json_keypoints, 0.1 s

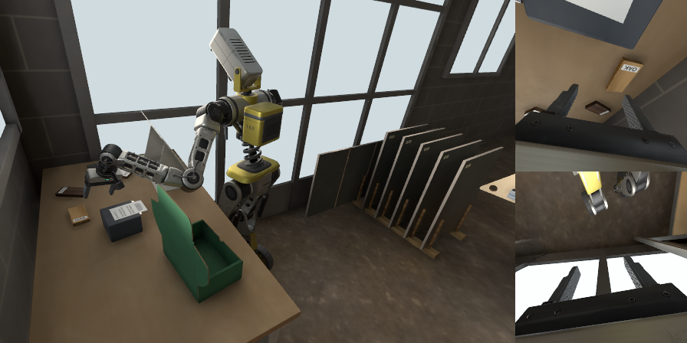R 290 -182 89, -8 2 -100, 20 98 1, 79. L 202 658 95, 42 17 -89, 9 97 23, 80. Base. Camera -804 997 736, 52 -70 -48, -77 -63 8
{"right": {"points": [299.9, -184.7, 208.6, 280.2, -230.6, 88.7, 300.4, -133.3, 89.3]}, "left": {"points": [151.6, 638.1, 201.9, 206.2, 706.9, 106.1, 197.1, 609.8, 83.5]}, "base": [0.0, 0.0, 0.000]}

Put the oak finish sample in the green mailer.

{"right": {"points": [300.0, -184.8, 208.5, 280.3, -230.7, 88.7, 300.5, -133.4, 89.2]}, "left": {"points": [171.0, 693.7, 212.0, 223.7, 748.6, 106.6, 209.1, 650.2, 95.5]}, "base": [-0.2, 0.0, 0.000]}
